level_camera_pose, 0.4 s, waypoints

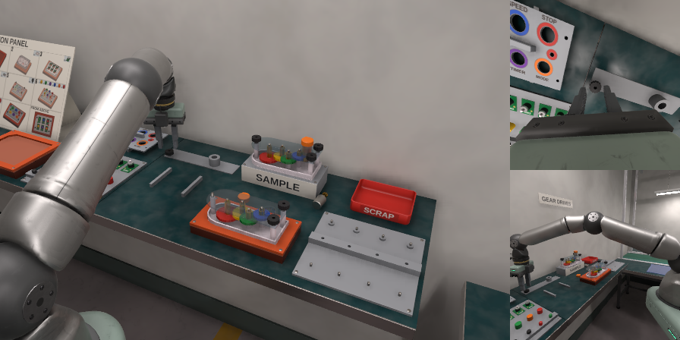R -253 566 1033, 0 100 0, 100 0 -1, 32. Base. Camera 601, 0 54 84, 100 0 0
R437641508500600500600500499032 B500500500

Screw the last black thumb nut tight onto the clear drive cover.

R437647508500600500600500499032
